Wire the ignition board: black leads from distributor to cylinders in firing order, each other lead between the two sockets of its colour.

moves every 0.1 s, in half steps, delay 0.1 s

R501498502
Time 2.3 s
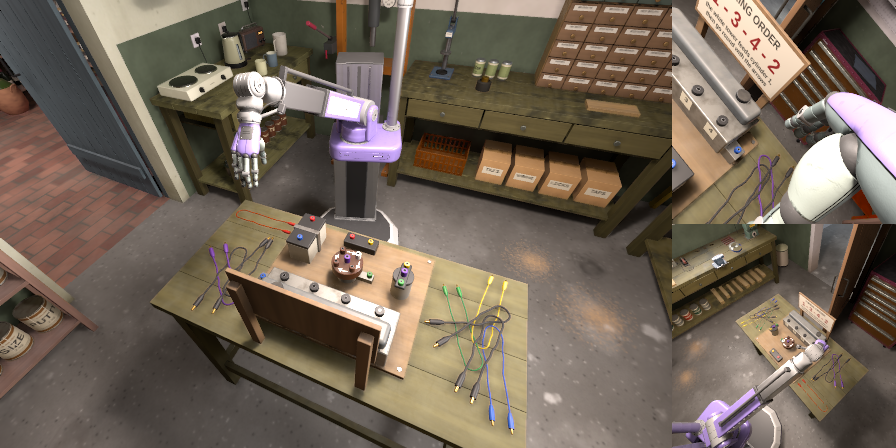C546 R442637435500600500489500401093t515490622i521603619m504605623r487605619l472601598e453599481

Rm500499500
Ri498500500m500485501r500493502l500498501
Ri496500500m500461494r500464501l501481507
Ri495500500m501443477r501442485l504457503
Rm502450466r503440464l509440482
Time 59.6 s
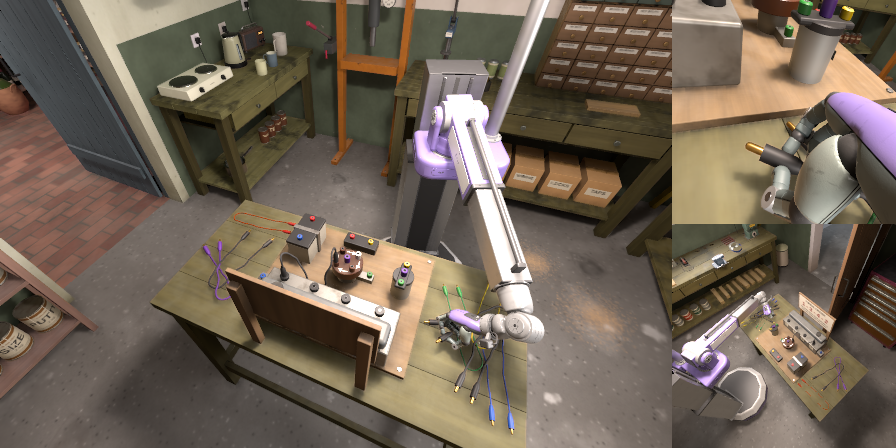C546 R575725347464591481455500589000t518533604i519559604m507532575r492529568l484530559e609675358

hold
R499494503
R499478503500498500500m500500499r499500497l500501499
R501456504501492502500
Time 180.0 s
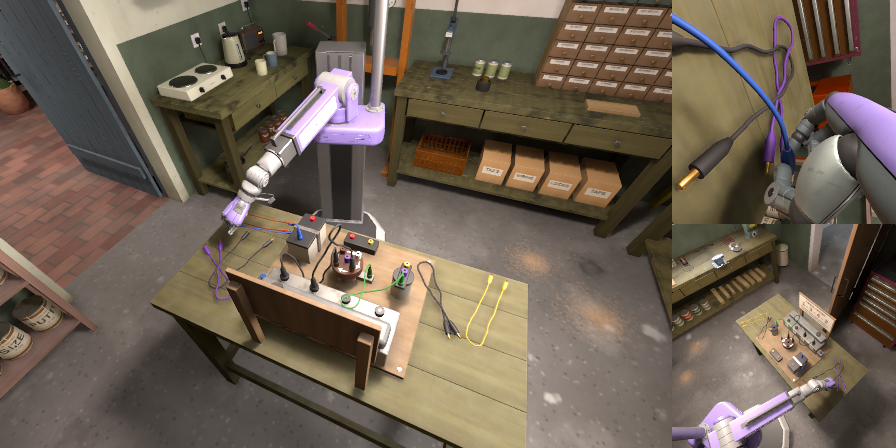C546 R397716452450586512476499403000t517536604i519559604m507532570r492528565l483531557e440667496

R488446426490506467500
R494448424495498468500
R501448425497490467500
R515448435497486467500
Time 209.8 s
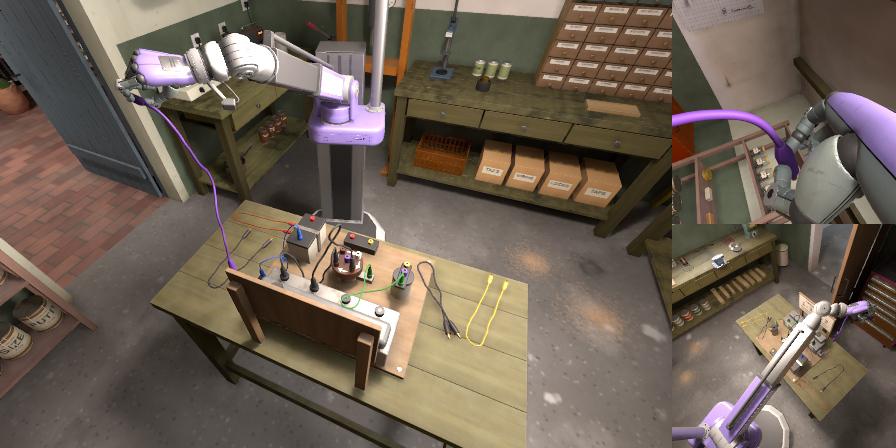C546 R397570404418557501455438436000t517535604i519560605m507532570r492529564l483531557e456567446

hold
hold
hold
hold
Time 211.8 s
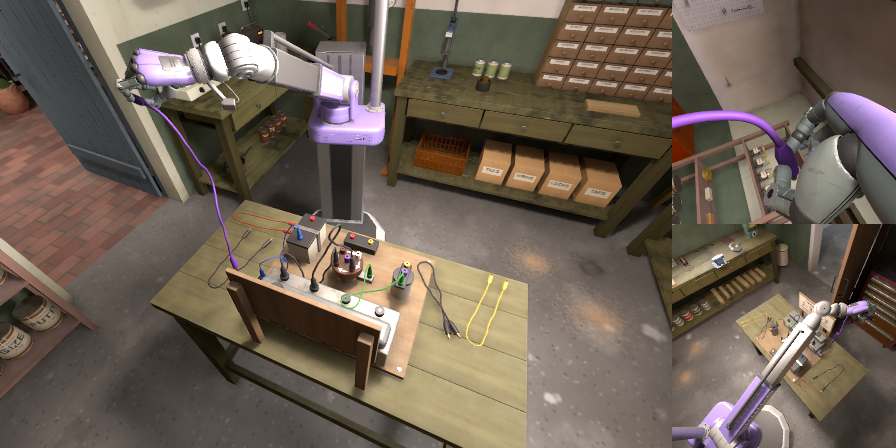C546 R397570404418557501455438436000t517535604i519560605m507532570r492529564l483531557e456567446

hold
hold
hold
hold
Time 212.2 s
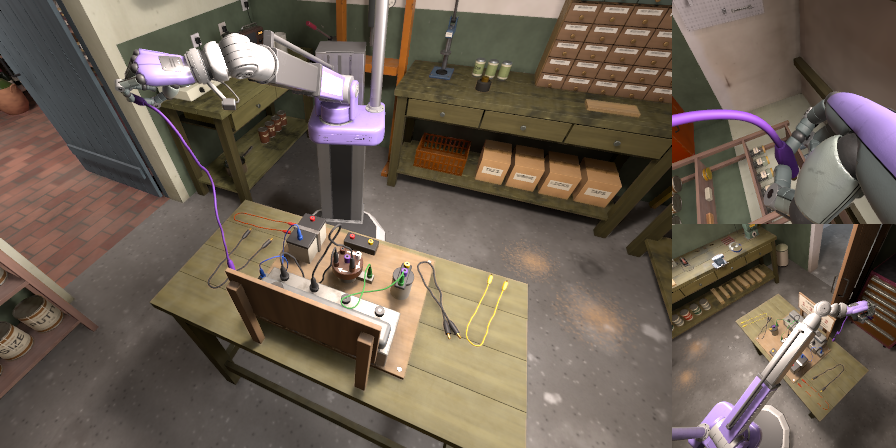C546 R397570404418557501455438436000t517535604i519560605m507532570r492529564l483531557e456567446

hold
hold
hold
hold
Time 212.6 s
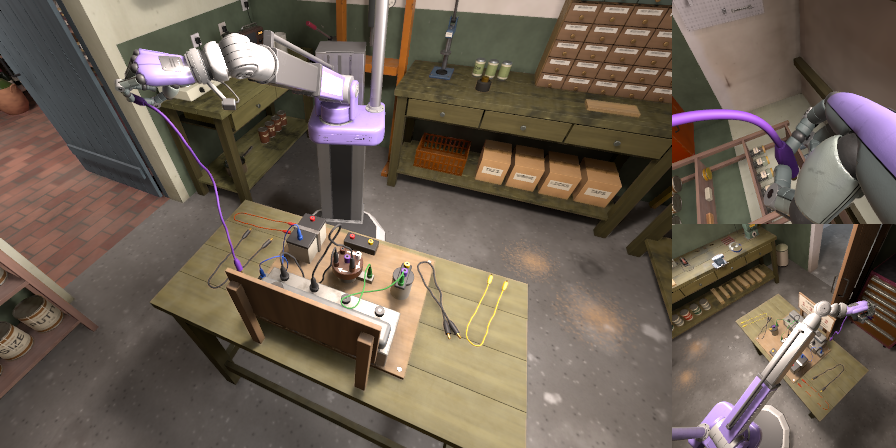C546 R397570404418557501455438436000t517535604i519560605m507532570r492529564l483531557e456567446

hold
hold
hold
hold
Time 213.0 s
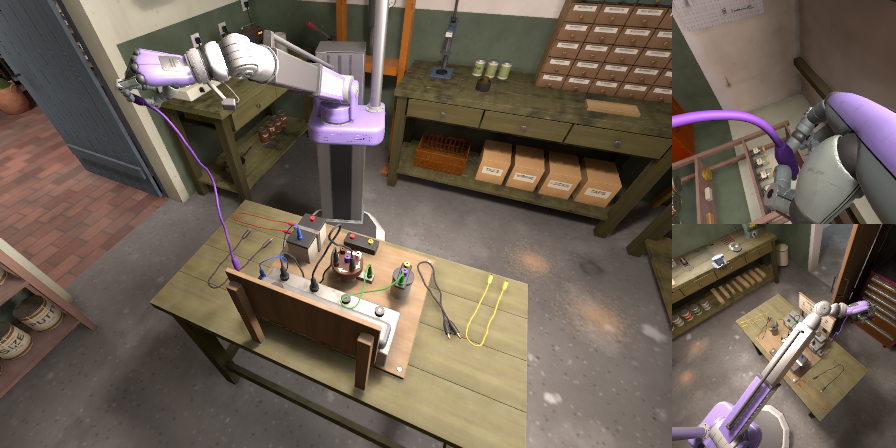C546 R397570404418557501455438436000t517535604i519560605m507532570r492529564l483531557e456567446

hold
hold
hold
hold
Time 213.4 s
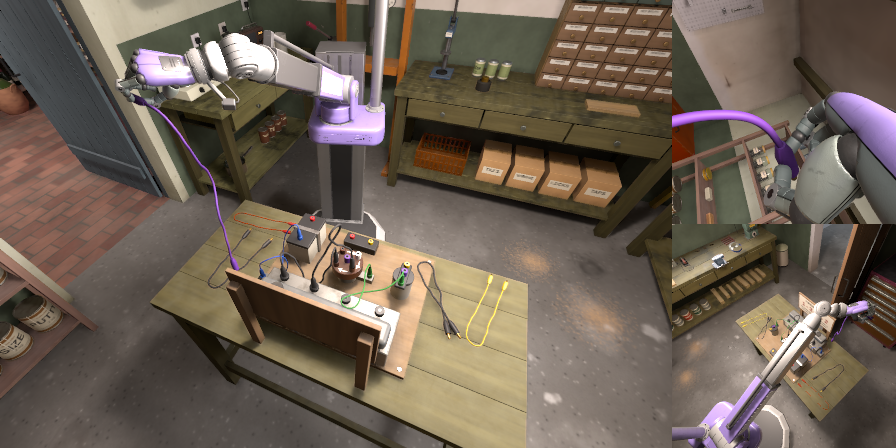C546 R397570404418557501455438436000t517535604i519560605m507532570r492529564l483531557e456567446

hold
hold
Rt503511493i502487492
R499498504499500498500
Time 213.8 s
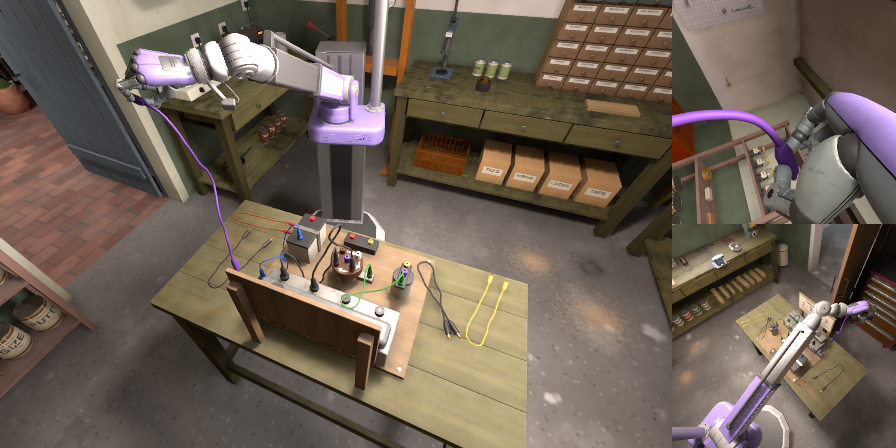C546 R397570404418557501455438436000t517535604i519560605m507532570r492529564l483531557e456567446

R504486511
R510470522497500497500i496487491
R524468549494500494500
R539474577488500491500
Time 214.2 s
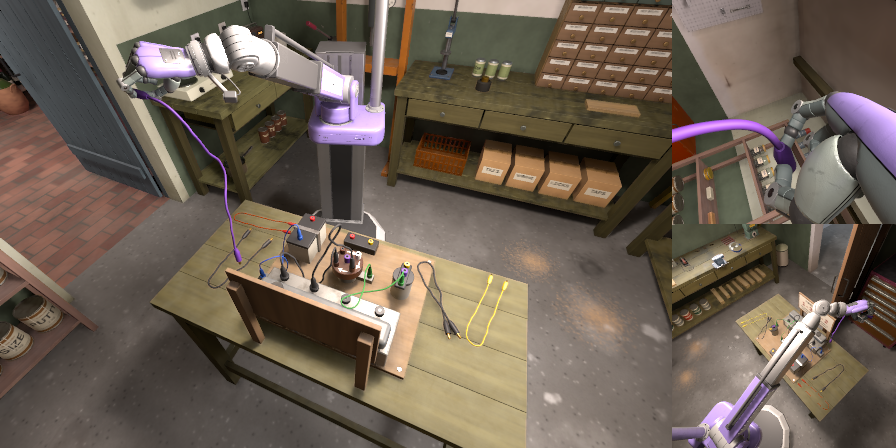C546 R399566407419559500454437437000t517536603i522560605m507532570r492529564l483531557e457565448

R547480596486500490500t503511493i502487492
R551480599488500490500
R551482599487500488500
R552484596485500488500
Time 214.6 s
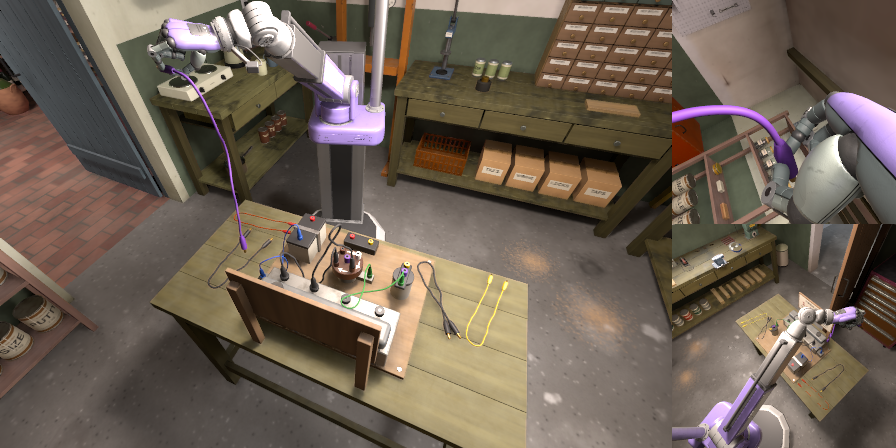C546 R409562427424564494450435443000t519535604i519560605m507532570r492529564l483531557e465561467

R558486596485498488500
R563490592484496486500
R574494582484494485500
R582498568484492485500
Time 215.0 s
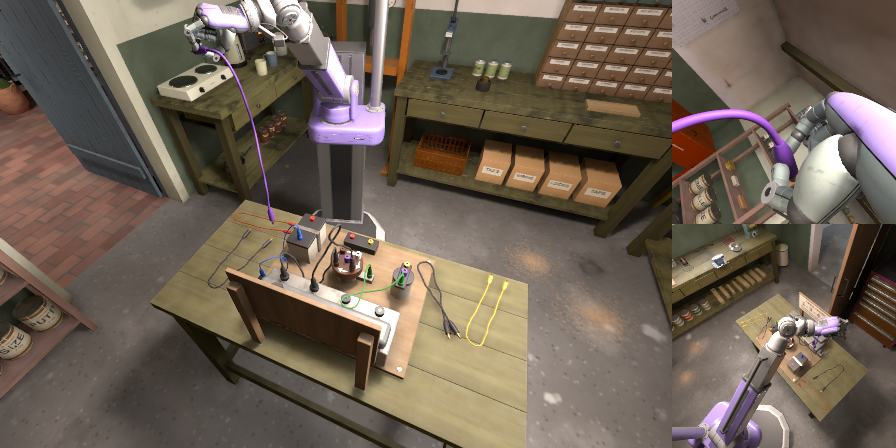C546 R423560446430569484446433449000t519535604i519560604m507532570r492529564l483531557e475559488

R591504552484490485500
R598512537486488484500
R600518519489488483500
R605520507491486482500
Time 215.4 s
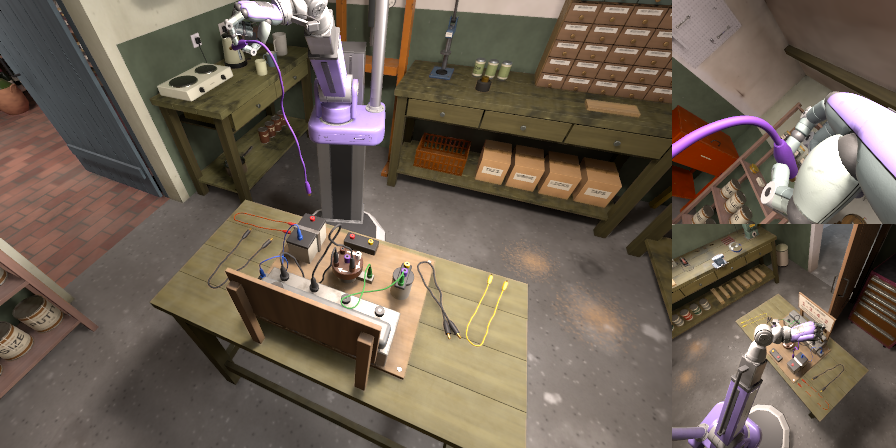C546 R443562455439574470443434452000t519535604i519560604m507532570r492529564l483531557e488560503

R604522492494486483500
R600524483496488484500
R599528475498488484500
R597528469498486484500
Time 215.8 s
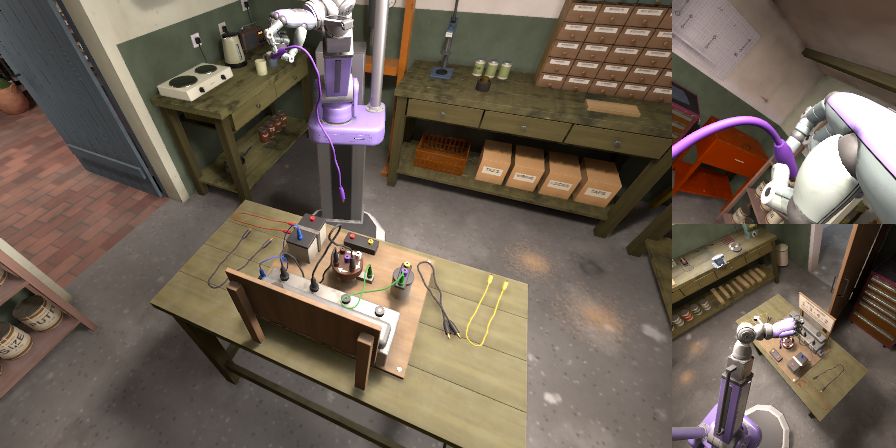C546 R466568453451579462440438450000t519535604i519560604m507532570r492529564l483531557e502563507

R596528465498486484500
R595528463498488484500
R593528462498488482500
R594528460498488482500
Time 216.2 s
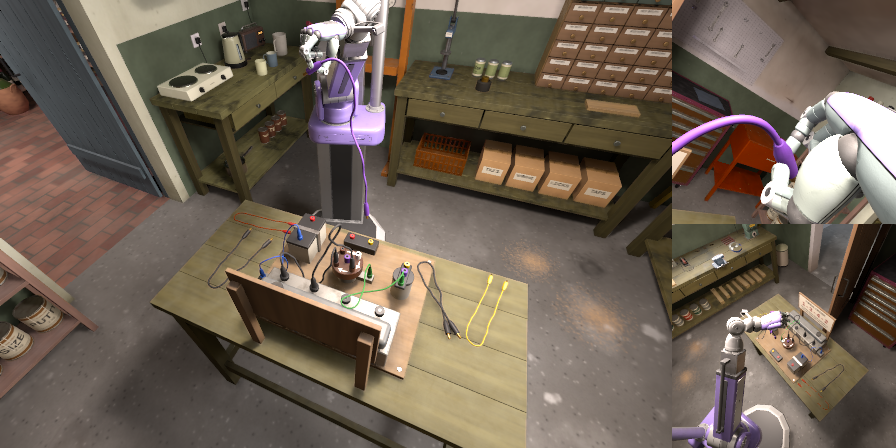C546 R488574446464583457438444445000t519535604i519560604m507532570r492529564l483531557e515565504

R591528458499490479500
R591528456499490479500
R588526455497490480500
R589528453496490478500
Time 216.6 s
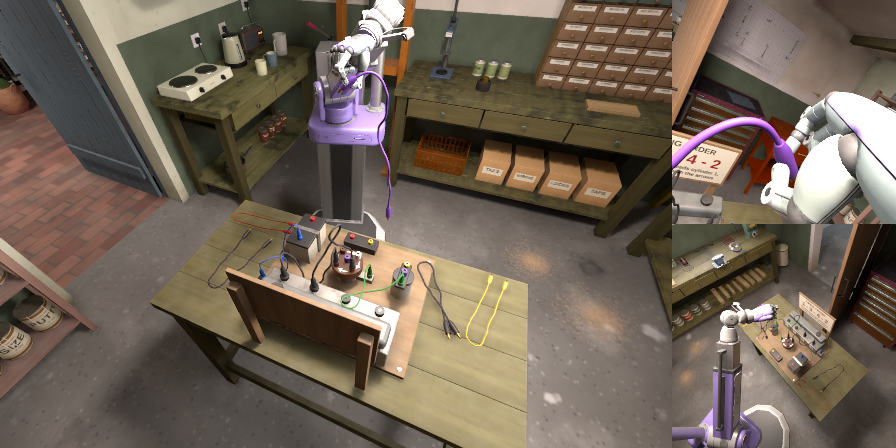C546 R508581436479586454435452441000t519535604i519560604m507532570r492529564l483531557e527567498

R587528452497492475500
R585528452497494475500
R584526450497494475500t500511493
R583526448497494475500
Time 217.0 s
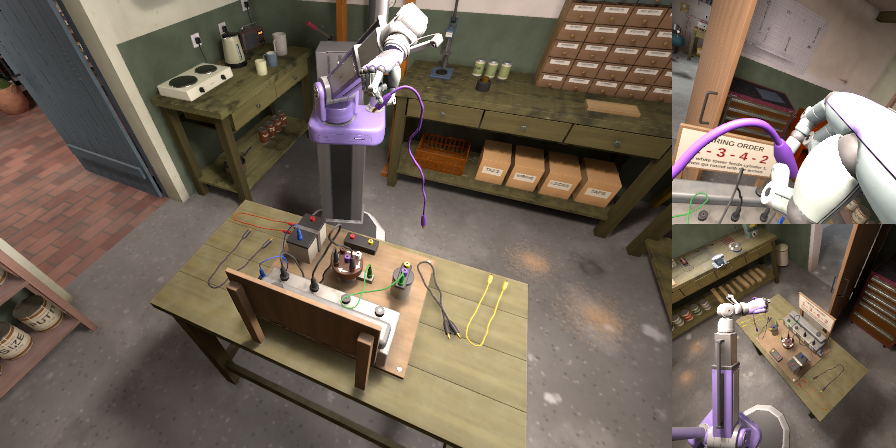C546 R529588425496587451431462439000t519535604i519560604m507532570r492529564l483531557e538569489

R583528447499496473500
R581528447498498471500
R579530448498500471500
R579534448498502471500
